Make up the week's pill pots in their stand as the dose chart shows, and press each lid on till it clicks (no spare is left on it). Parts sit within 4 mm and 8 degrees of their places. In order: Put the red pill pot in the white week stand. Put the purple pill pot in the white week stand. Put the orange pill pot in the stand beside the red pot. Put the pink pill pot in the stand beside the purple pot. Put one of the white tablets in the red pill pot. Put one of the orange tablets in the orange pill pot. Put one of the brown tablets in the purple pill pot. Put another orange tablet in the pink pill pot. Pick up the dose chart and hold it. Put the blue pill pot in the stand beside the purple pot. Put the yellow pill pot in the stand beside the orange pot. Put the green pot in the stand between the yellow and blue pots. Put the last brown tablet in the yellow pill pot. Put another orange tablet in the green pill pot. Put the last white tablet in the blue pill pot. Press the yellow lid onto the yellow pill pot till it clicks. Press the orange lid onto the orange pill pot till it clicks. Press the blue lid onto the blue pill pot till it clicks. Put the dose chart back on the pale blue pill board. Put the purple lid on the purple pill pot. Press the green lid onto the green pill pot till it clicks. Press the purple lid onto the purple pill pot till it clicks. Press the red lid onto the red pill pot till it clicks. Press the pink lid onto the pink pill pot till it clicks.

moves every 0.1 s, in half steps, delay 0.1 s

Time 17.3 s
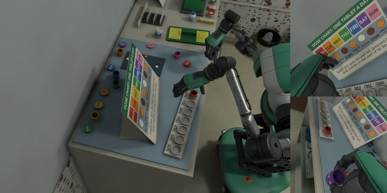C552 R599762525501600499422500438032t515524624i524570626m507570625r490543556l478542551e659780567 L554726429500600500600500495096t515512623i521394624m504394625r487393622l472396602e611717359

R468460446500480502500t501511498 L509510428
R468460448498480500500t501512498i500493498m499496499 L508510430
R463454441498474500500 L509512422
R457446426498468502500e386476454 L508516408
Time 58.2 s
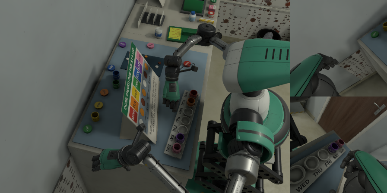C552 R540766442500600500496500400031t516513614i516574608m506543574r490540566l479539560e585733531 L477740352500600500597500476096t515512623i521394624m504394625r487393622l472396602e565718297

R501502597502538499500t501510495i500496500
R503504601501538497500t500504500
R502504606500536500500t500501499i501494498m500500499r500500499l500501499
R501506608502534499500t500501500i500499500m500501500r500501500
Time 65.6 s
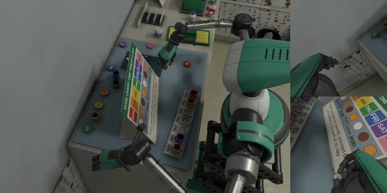C552 R537772509500600500435500424006t518532607i519560608m506545563r490542557l478541551e633726543 L477740352500600500597500476096t515512623i521394624m504394625r487393622l472396602e565718297

R531494461500462500500
R531494463499462498500
R531494463499462498500
R531496463497464499500
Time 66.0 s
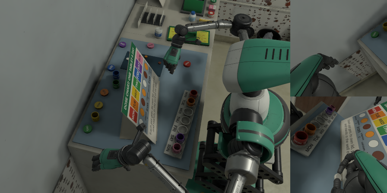C552 R545770500500600500462501407006t518532607i519560608m506545563r490542556l478542551e632726543 L477740352500600500597500476096t515512623i521394624m504394625r487393622l472396602e565718297

R531496461498464501500
R531494463500462500500
R532494460500462500500
R534494460499462498500
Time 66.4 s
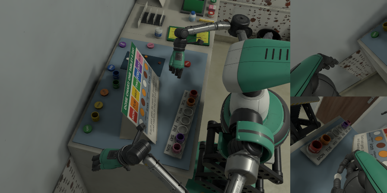C552 R552770492500600500489500401006t518532607i519560608m506545563r490542556l478542551e629727543 L477740352500600500597500476096t515512623i521394624m504394625r487393622l472396602e565718297

R535496457499462498500
R535496457500462500500
R539496454500464500500e476502498
R541498449499464498500
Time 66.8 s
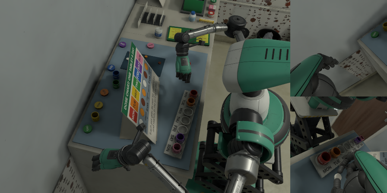C552 R558769485500600500513500401006t518532607i519560608m506545563r490542556l478542551e625729543 L477740352500600500597500476096t515512623i521394624m504394625r487393622l472396602e565718297

R545500447499464498500
R544508450497470499500
R535510457498476501500
R521508475
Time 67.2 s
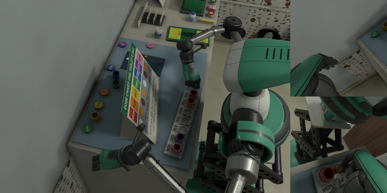C552 R568769473500600500541500409006t518532607i519560608m506545563r490542556l478542551e620731543 L477740352500600500597500476096t515512623i521394624m504394625r487393622l472396602e565718297

R507502491500496500500
hold
hold
R502520506
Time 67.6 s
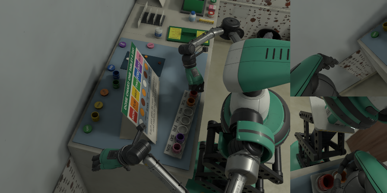C552 R570770469500600500546500411006t518532607i519560608m506545563r490542556l478542551e618732543 L477740352500600500597500476096t515512623i521394624m504394625r487393622l472396602e565718297

R505540509
R505544507
R503534503
R501520502
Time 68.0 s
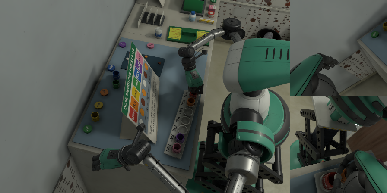C552 R571777471500600500546500411006t518532607i519560608m506545563r490542556l478542551e620732543 L477740352500600500597500476096t515512623i521394624m504394625r487393622l472396602e565718297

R500510500t500506497i501493496
Rt500502499i500497499
Rt500499500i500501500
Rt500498500
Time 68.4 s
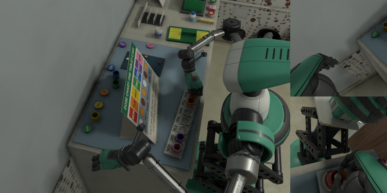C552 R571780471500600500546500411006t518532607i519560608m506545563r490542556l478542551e621733543 L477740352500600500597500476096t515512623i521394624m504394625r487393622l472396602e565718297

Rt500497500i500503500
Rt500495500i499507500m500499504r500499502l500499502
Rt499495500i498508500m500499506r500498506l500499503
Ri499505499m500500506l501497504
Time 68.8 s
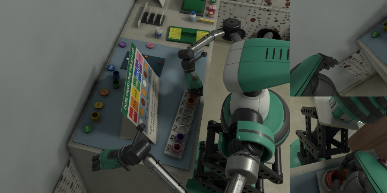C552 R571780471500600500546500411011t518528607i518563608m506544564r490542557l478541552e621733543 L477740352500600500597500476096t515512623i521394624m504394625r487393622l472396602e565718297

Rm500500506l501499505
Rm500500505r500500502
R500494500t500500499m500500504r500500502l500500503
R499472498m500500502r500500502
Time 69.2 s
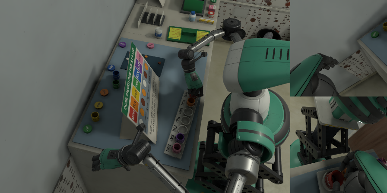C552 R571780471500600500546500411016t517525607i517568607m506544571r490540562l479539557e621733543 L477740352500600500597500476096t515512623i521394624m504394625r487393622l472396602e565718297

R497446492r500500502
R494438483r500500502l500500501
R492446477e468494499
R495468485
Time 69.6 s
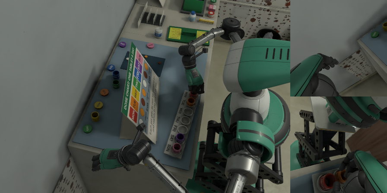C552 R570771469500600500546500411016t517525606i517568607m506544574r490540565l478539559e618732543 L477740352500600500597500476096t515512623i521394624m504394625r487393622l472396602e565718297

hold
hold
hold
Ri500501501
